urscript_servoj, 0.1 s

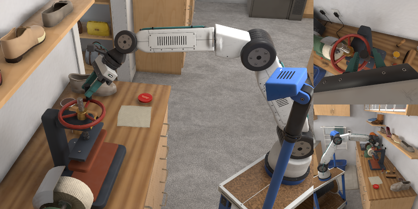R joints -48 25 70 27 47 140, 707 610 363, 17 69 -70, 97 -24 0, 39. Camera -213 963 1024, 65 -46 -61, -58 -81 0
servoj([-0.8414, 0.4331, 1.2194, 0.4788, 0.8137, 2.4437])
rq_move(164)

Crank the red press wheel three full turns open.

servoj([-0.8421, 0.4342, 1.2185, 0.4738, 0.8105, 2.4527])
rq_move(152)
